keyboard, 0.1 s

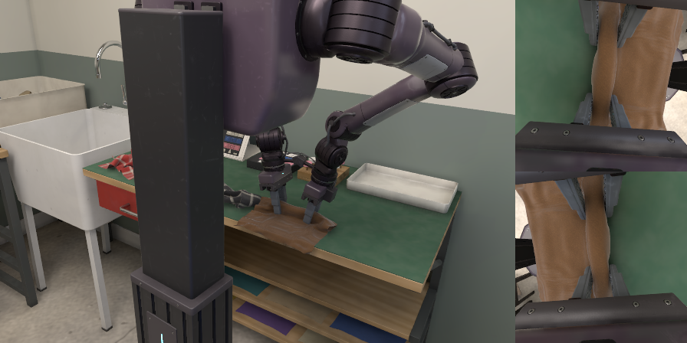R 162 564 1044, -18 98 12, 54 0 84, 26. L 81 565 1098, 18 98 -11, -54 1 -84, 26. Base. Camera 1404, 1 38 92, 100 -2 0

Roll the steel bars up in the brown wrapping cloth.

R> d1 r3 x10 L> r3 x10
